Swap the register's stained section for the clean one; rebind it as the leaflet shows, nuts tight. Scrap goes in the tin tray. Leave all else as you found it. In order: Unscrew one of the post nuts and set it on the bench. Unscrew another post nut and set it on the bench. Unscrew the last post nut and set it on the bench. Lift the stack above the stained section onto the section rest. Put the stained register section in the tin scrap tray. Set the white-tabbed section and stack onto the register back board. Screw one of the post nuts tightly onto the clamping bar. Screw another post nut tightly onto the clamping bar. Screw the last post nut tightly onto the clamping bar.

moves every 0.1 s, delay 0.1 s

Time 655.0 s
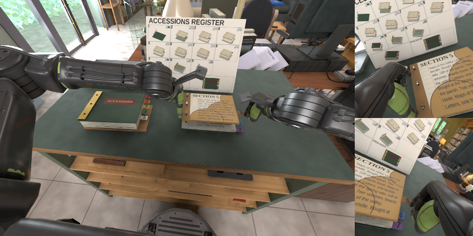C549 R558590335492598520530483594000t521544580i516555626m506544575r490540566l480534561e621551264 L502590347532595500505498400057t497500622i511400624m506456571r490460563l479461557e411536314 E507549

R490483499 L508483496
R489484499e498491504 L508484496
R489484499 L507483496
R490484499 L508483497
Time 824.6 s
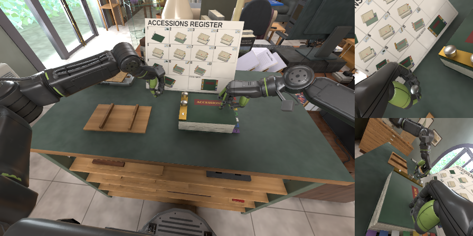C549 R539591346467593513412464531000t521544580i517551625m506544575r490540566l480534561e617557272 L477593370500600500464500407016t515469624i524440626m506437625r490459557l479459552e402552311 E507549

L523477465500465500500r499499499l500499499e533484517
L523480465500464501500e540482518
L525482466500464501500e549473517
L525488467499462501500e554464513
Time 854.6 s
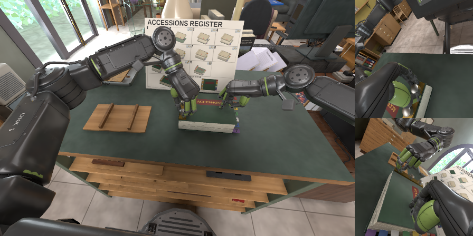C549 R539591346467593512412464531000t521544580i517551625m506544575r490540566l480534561e617556272 L500588338500600500432500574017t514468624i523438625m507435626r490457556l478458551e424551320 E507549

L499496499
hold
hold
L500496499500499500500t500490497m500506498
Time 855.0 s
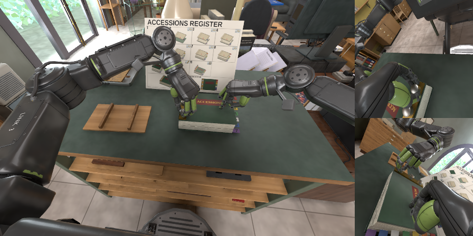C549 R539591346467593512412464531000t521544580i517551625m506544575r490540566l480534561e617556272 L500588338500600500432500574017t514468624i524438625m507434626r490457556l478458551e424551320 E507549

L500496499500498500500t500496499i500501500m500502499
L500497499500492500500t500501500i500499500m500499500
L500498499500483500500t500503500i500497500m500497500e485496496
L499499499500467500500t500504500i500495500m500496500
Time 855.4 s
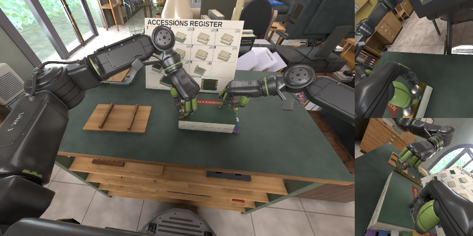C549 R539591346467593512412464531000t521544580i517551625m506544575r490540566l480534561e617556272 L500587337500600500426500567020t513470625i524437625m507433626r490457556l478458551e421550319 E507549

L499500499500453500500
L500501499500450500500t501503500i500499500m500500499r500501502l500501501e464484485
L501500499500453500500i499500500r500502504l500501502
L501500499500456500500r500501503l501502505
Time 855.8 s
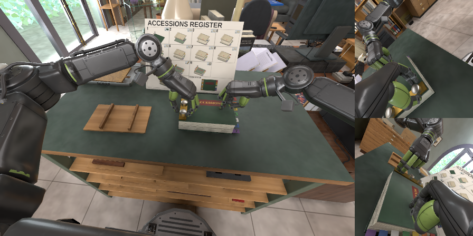C549 R539591346467593512412464531000t521544580i517550625m506544575r490540566l480534561e617557272 L500587338499600500400499508027t514474625i524433625m507430626r490458557l478458552e407544313 E507549

L501500499500458499500i500499501m500501500r500501506l501501503
L500500499500460499500t501500500l501501505e497478495
L500500499500460500500i500499500r500501505l501501504e505474498
L501499500500460500500r500500502
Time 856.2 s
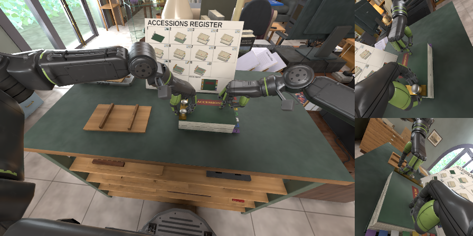C549 R539592346467593512412464531000t521544580i517550625m506544575r490540566l480534561e617557272 L501588337500600500414500448028t515474625i524432626m507431625r490459563l478460557e405535311 E507549

L502499500500459500500r500500502
L501500500500453500500l500500501
L501500500500448501500e543483512
L501499501500445501500
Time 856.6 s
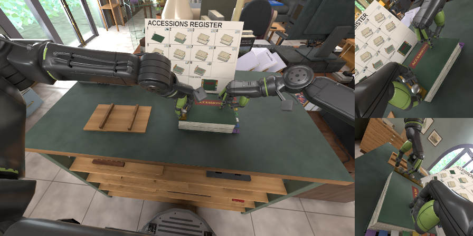C549 R539592346467593512412464531000t521544580i517550625m506544575r490540566l480534561e617557272 L501588337500600499464500407028t515474625i524432625m507431625r490460566l479461559e418528315 E507549

L502499501501444501500
L501500500500443501500e556495507
L501500499499443501500e554487500
L500499499499444501500e552478492
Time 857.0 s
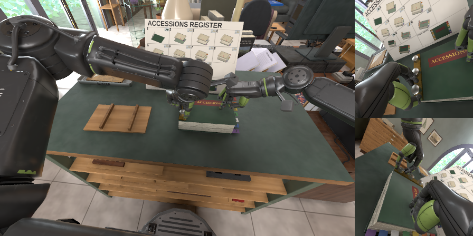C549 R539592346467593512412464531000t521544580i517551625m506544575r490540566l480534561e617557272 L502588338501600500545500411028t515474625i524432625m507431625r490460566l478461560e440524317 E507549

L500499500500446501500e547479489
L500498500500465501500
L500499499500486500500
R499509498 L499500499
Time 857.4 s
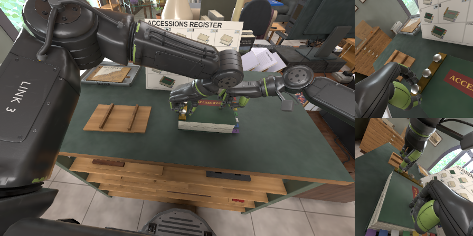C549 R539592346466593512412464531000t521544580i517551626m506544575r490540566l480534561e616557272 L502588338500600500589500454028t515474625i524432625m507431625r490460566l478461560e452519315 E507549

hold
hold
hold
L499500500
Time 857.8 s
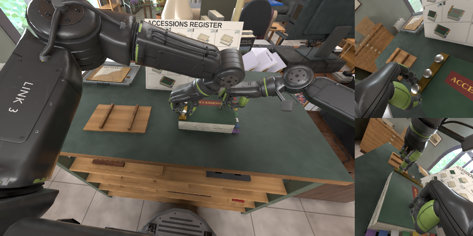C549 R539592346467593512412464531000t521544580i517551625m506544575r490540566l480534561e616557272 L502588338500600500589500454028t515474625i524432625m507431625r490460566l478461560e453519315 E507549

L499501500
hold
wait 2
Lt500494500i500504500m500505500
L499499499500501500500
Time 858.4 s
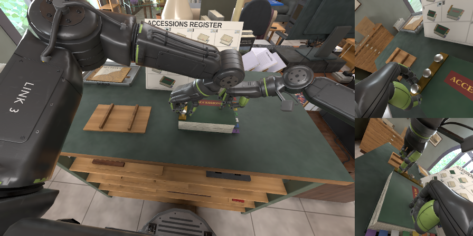C549 R539592346467593512412464531000t521544580i517551625m506544575r490540566l480534561e616557272 L502588338500600500589500454028t515474625i524432625m507432625r490460566l478461560e453520315 E507549

Lt500494500i500504500m500501500
L500499500500502500500t500495500i500505500
L500500500500508500500t500496499i500501500m499504499
L499500499500516500500t501491497i499503499m499508497r500500498l501500498
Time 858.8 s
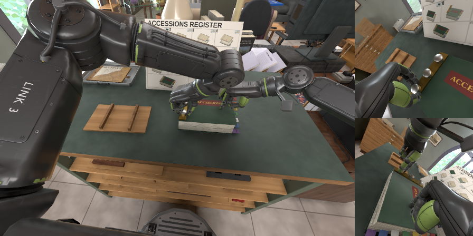C549 R539592346467593512412464531000t521544580i517551625m506544575r490540566l480534561e617557272 L502588338500600500587500452019t515468625i524436626m507432626r490460566l478461560e452519315 E507549

L498499499500532499500t501489496i499504498m500510497r500500497e479490498
L498499499500548499500l501500497
L498499499500554500500t500487496i499505498m500509497r500500497
L498499499500555500500t499485495i499505499m500509497r500500497l501500497e451500497
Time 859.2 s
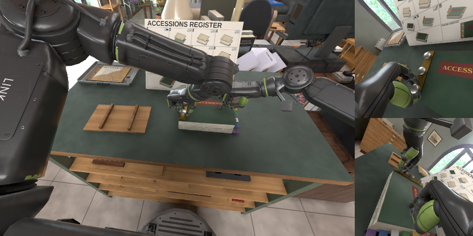C549 R539592346466593512412464531000t521544580i517551625m506544575r490540566l480534561e616557272 L502588338500600500549500413017t517468624i524438625m506435625r490460563l479461557e439517314 E507549

L498499499500555499500t499483495i499506499m500509497
L498499499499555499500t499483494m500509497r500500497l500500498e445509492
L498499499499552499500l500500498
L498499500500548499500t498483494r500499497l500500498e460509490
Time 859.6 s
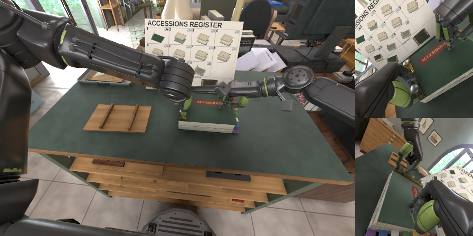C549 R539591346467593512412464531000t521544580i517551625m506544575r490540566l480534561e617557272 L502588337500600500469499405016t517467624i524438625m506435626r490460560l479461554e417520312 E507549

L498499500500544499500
L498499500500538499500m500510496r500499498l500499499
L499499500499535499500
L499499501499535499500
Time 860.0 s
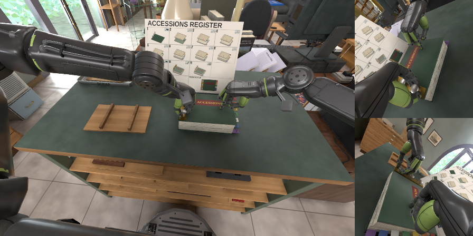C549 R539592346467593512412464531000t521544580i517551625m506544575r490540566l480534561e617557272 L501588337500600501419500442016t516467624i524438625m506435626r490459557l479460552e407525309 E507549

L499498501499535499500t498484495i499506498r500499499l500499499e494529506
L499498501500536500500e500539510
L499498501500539500500e508548513
L499498501500546500500r499499499l500499500e520543515
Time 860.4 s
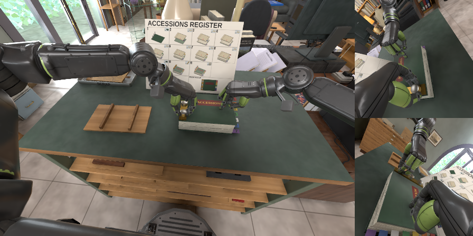C549 R539592346467593512412464531000t521544580i517550625m506544575r490540566l480534561e617557272 L501589338500600500400500491016t516468624i524438625m506435625r490458556l478459551e407541313 E507549

L498498501500551500500
L499498501500555500500
L499498501499549500500
L499497500499529500500
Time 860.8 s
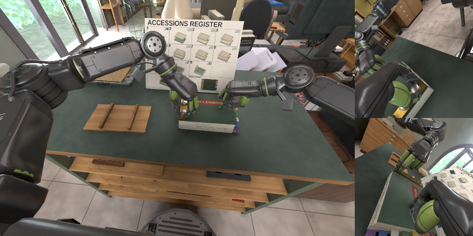C549 R539591346467593512412464531000t521544580i517551625m506544575r490540566l480534561e617557272 L500588338500600501421500562016t516467624i524438625m507434626r490457556l478458551e422550319 E507549

Lt497484494
Lt497485495i499506498
Lt497489497i499503499m500508498
Lm500509497
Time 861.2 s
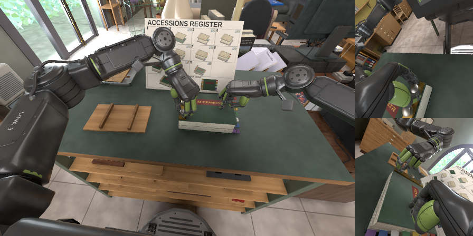C549 R539591346467593512412464531000t521544580i517551625m506544575r490540566l480534561e617556272 L500588338500600500432500573017t515467624i524438625m507434626r490457556l478458551e424550320 E507549

Lt498489496
L500497500
L500496500
hold
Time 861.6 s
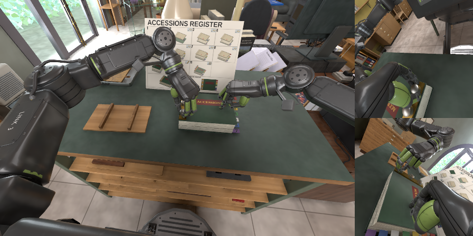C549 R539591346467593512412464531000t521544580i517551625m506544575r490540566l480534561e617557272 L500588338500600500432500573018t514468624i523437625m507434626r490457556l478458551e424550320 E507549

Lt499487496i499505498
Lt500485495i499506498m499511496
Lt500486495m499510496
Lt500494498i500502499m500505498
L500498500500499500500t500501500i500499500m501499500
L500498500500494500500t500503500i500497500m501497500e495497499
L499498499500487500500t500504500i500496500m500496500
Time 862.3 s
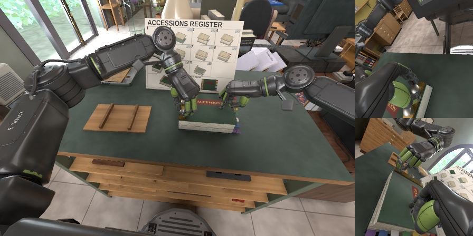C549 R539591346467593512412464531000t521544580i517551625m506544575r490540566l480534561e617556272 L500588338500600500431500572020t514469624i524436625m507433626r490457556l478458551e423549319 E507549

L499500499500472500500
L499502498500456500500t500503500m500499499r500501502l500501501e464492488
L500500498500450500500m500501499r501503503l501502505
L500499498500452500500t501502500m499502499r500502506l500501503e469479485
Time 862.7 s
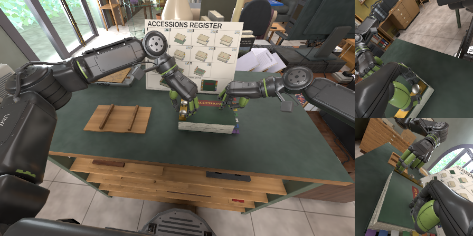C549 R539592346467593512412464531000t521544580i517550625m506544575r490540566l480534561e617557272 L500588338499600500405499531027t514473624i524433625m507430626r490458557l478459552e410546315 E507549

L501499499500455499500r500501504l501502503
L501500499500458499500l501502503
L501500499500460500500r500500502
L501499499500461500500r500500502e506473497
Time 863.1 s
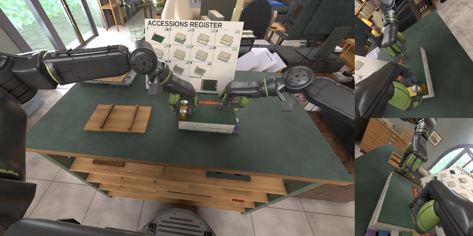C549 R539592346467593512412464531000t521544580i517550625m506544575r490540566l480534561e617557272 L501588338500600500406500466028t515474624i524432625m506431625r490460562l479462557e405536311 E507549

L501499499500461500500r500500502l500500502
L501499500500461500500r500500502e517481503
L501500500500459500500r500500502
L501500500500453500500r500500502l500499501
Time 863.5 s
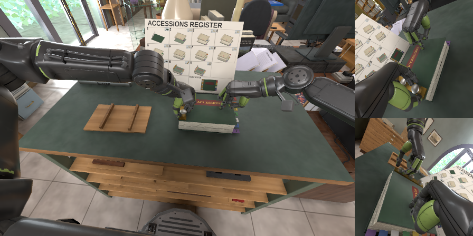C549 R539591346467593512412464531000t521544580i517551625m506544575r490540566l480534561e617557272 L501588338500600500440500420028t515474624i524432625m506431625r490460565l478462559e412527312 E507549

L501499501500448500500e546483510
L501499501500445501500
L501499501500444501500
L501499500500444501500e554499506
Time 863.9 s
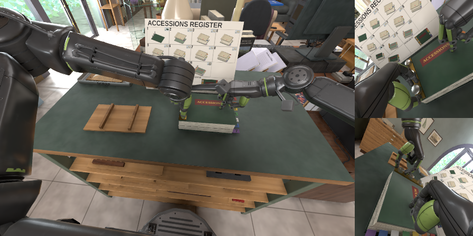C549 R539592346467593512412464531000t521544580i517551625m506544575r490540566l480534561e617557272 L502588338501600500513500401028t515475624i524432625m506431625r490460566l478461560e432523316 E507549

L501499499500444501500e550499502
L500500499499443501500e550489494
L500500499499453501500e539486491
L500498499500474500500
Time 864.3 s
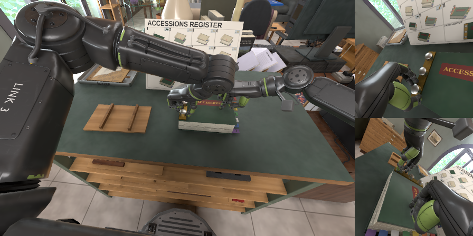C549 R539591346467593512412464531000t521544580i517551625m506544575r490540566l480534561e616557272 L502588338500600500582500442028t515475624i524432625m506431625r490460566l478461560e452519315 E507549

hold
Lm500501500
hold
hold
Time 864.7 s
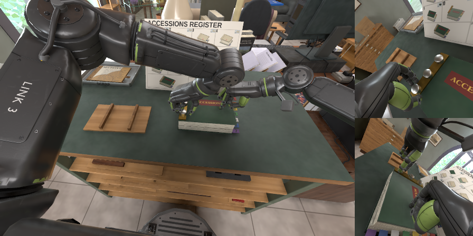C549 R539592346467593512412464531000t521544580i517551625m506544575r490540566l480534561e617557272 L502588338500600500589500454028t515474624i524432625m506432625r490460566l478461560e453519315 E507549

hold
L499501500
L499502500
hold
hold
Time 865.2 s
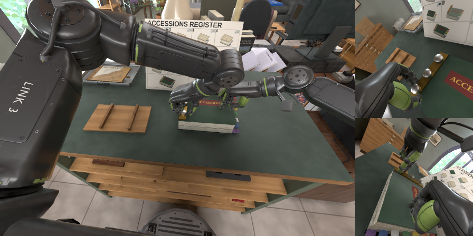C549 R539592346467593512412464531000t521544580i517551625m506544575r490540566l480534561e616557272 L502588338500600500589500454028t515474624i524432625m506432625r490460566l478461560e453519315 E507549

hold
Lt500496500i500503500m500505500
L499498499
L499498499500501500500t500496500i500504500m501500500
L499499500500503500500t500496500i500504500m500499499
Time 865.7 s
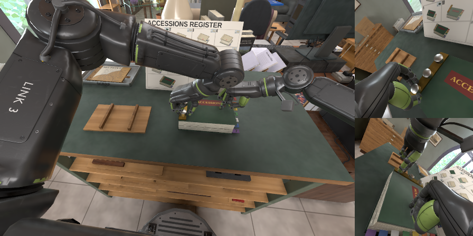C549 R539592346467593512412464531000t521544580i517551625m506544575r490540566l480534561e617557272 L502588338500600500589500454022t515471624i524435625m506434626r490460566l478461560e453519315 E507549

L499499499500508500500i500501500
L499499499500516500500t500499500i500498500
L499499499500532500500t500497499i499502499m500503499r500500499e481491498
L498499499500547500500t500491497i499506498m500506498r500500497l501500497
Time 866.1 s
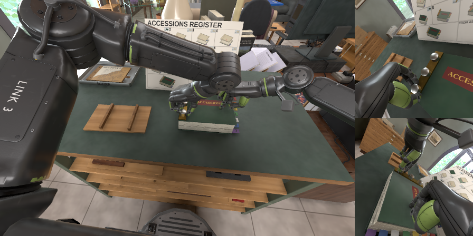C549 R539592346466593512412464531000t521544580i517551625m506544575r490540566l480534561e616557272 L502588338500600500573500432021t515469624i524435625m506433625r490460566l478461560e448517314 E507549

L497499499500554499500t501488496i499507498m500507498
L497500499500555499500t500487496m500507498r500500497e450499497
L497499499500556499500t499486495i499506499r500500497l501499497
L497499499500555500500t498485495m500506498
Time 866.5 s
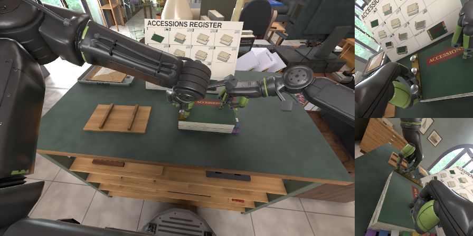C549 R539592346467593512412464531000t521544580i517551625m506544575r490540566l480534561e616557272 L502588338500600500499500400017t518468624i524438624m506435625r490460562l479461556e427517313 E507549

L497499500500551500500m500507498r500500497e451514492
L497499500500548499500t497486496r500499497l500500498e461508489
L497499500499544499500
L498499501499539499500t497487496r500499497l500500498
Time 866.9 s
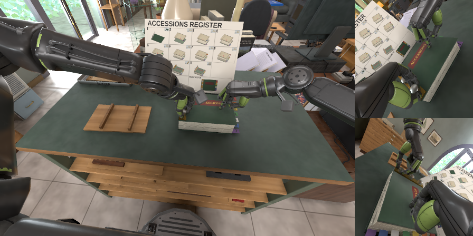C549 R539592346467593512412464531000t521544580i517551625m506544575r490540566l480534561e617557272 L501589337499600500432499426016t517467624i524438625m506434625r490460559l479460553e411522310 E507549

L498499501500535499500e484513497
L498498502500534499500
L499498502499535499500m499509497r500499499l500499499e492532506
L499498502499536499500e498545511
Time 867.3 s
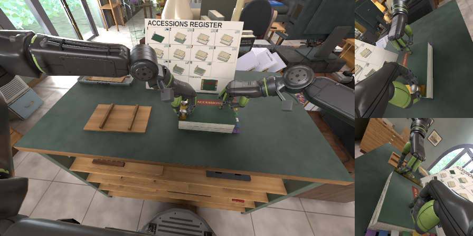C549 R539592346467593513412464531000t521544580i517551625m506544575r490540566l480534561e617557272 L501588337499600501404499471016t516467624i524438625m506434625r490459557l479460552e406530310 E507549

L499498502499539499500e506550513
L498498503499545499500m500508497r499499499l500499499e519544515
L498498503499551500500
L499498502500554500500
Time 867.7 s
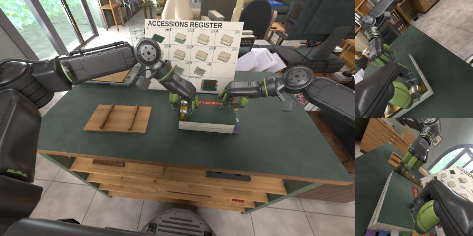C549 R539592346467593512412464531000t521544580i517550625m506544575r490540566l480534561e617557272 L500589338499600501407499536016t517467624i524438625m506434625r490458556l478458551e413548316 E507549

L500497502499549499500
L500497501499529499500
L500497500499509500500t497488496r500499500
hold
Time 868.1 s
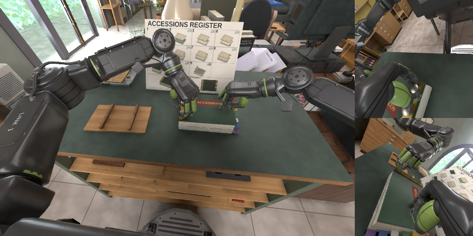C549 R539592346467593512412464531000t521544580i517550625m506544575r490540566l480534561e617557272 L500589338500600501432500574016t516467624i524438625m506434625r490458556l478458551e423550320 E507549

hold
L501498500t498492498i499504499m500506498
L501498500500498500500t500498500i500501500m500502500
Re499503501 L501498500500492500500t500501500i500498500m500498500e493496498
L500498500500483500500t500503500i500496500m500496500
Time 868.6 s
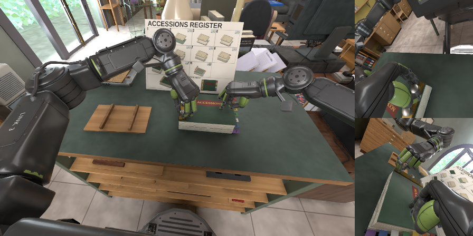C549 R539592346467593512412464531000t521544580i517550625m506544575r490540566l480534561e617557272 L500589338500600500431500573017t516468624i524438625m506434626r490457556l478458550e424550320 E507549

L500499499500470500500
L500500498499458500500e465495488
L500500498499453500500m500501500
L500500499500452500500t500502500i500499500r500501502l500501501
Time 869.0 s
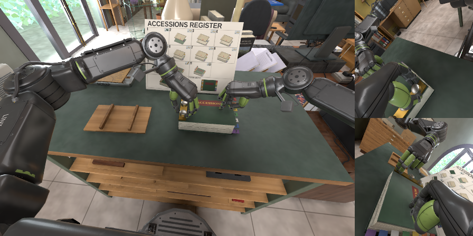C549 R539592346467593512412464531000t521544580i517551625m506544575r490540566l480534561e617557272 L500589338499600500408499538024t516470624i524434625m506430626r490457556l478458550e413549316 E507549

L501500499500455499500t499503500r500502503l500502504e479479488
L501499498500458499500i500499500m500501500r500501503l500501503
L501500499500459500500t499502500r500501506l501501505
L501500499500460500500r500501505e503496501
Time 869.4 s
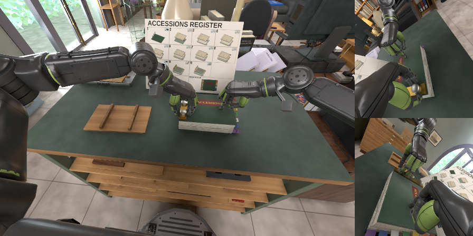C549 R539592346467593512412464531000t521544580i517551625m506544575r490540566l480534561e617557272 L501588338500600500406500465026t516473624i524433625m506431626r490459559l478460554e405537311 E507549

L501500499500459500500r500500504l500500503e510511507
L501499500500456500500t500501500r500500502l500500502
L501499501500452500500m501500500r500500502
L502500501500451500500l501500501
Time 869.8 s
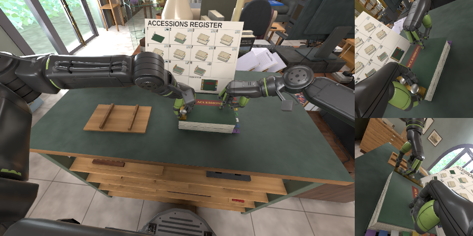C549 R539592346467593512412464531000t521544580i517550625m506544575r490540566l480534561e617557272 L501589338500600500445500417027t515474624i524432625m506432626r490459564l478460558e412539315 E507549

L501500500500457501500l501500501
L500500500501475501500r500500501
L499499500500492501500l500501501
hold
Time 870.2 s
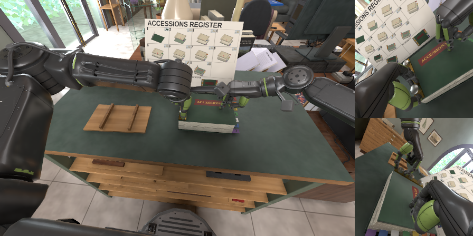C549 R539592346466593512412464531000t521544580i517551625m506544575r490540566l480534561e616557272 L502589338501600501491501400027t515474624i524432625m507432626r490459566l479460559e422537318 E507549

hold
Lt500496500i500505500m500506500
L500500499
Lt500496500i500505500m500506500
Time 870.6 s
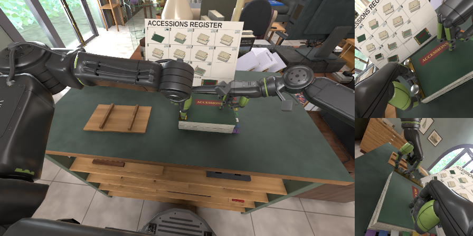C549 R539592346467593512412464531000t521544580i517550625m506544575r490540566l480534561e617557272 L502589338500600500491500400026t515474624i524433625m507433626r490459566l478461559e422537318 E507549

L499500499500501500500t500496500i500505500m500501499
Lt500501500i500505500
L499500499500502500500t500499500i500501500m499503499
L499500499500507500500t500492498i499503498m499507498r500500499l501500499
